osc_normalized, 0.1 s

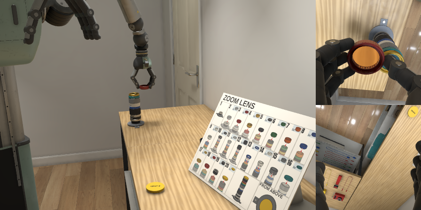R 515 45 1348, 0 0 -100, 0 100 0, 126, tips 0 -75 145, 23 74 147, 0 74 147, -23 74 147. L -79 707 1062, 1 0 -100, -46 -89 0, 47, tips 0 30 145, 23 -28 146, 0 -36 147, -23 -26 146. Base. Camera 1231 -270 1363, -75 61 -24, 64 77 -5

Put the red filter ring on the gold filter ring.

[0.000, 0.000, 0.000, 0.000, 0.000, 0.000, -1.00, 0.000, 0.000, 0.000, 0.000, 0.000, 0.000, 0.000, 0.000, 0.000, 0.000, 0.000, 0.000, -0.128, -0.021, 0.024, 0.001, 0.000, 0.025, 0.48, 0.000, 0.000, 0.000, 0.000, 0.000, 0.000, 0.000, 0.000, 0.000, 0.000, 0.000, 0.000, 0.000, 0.000, 0.000]
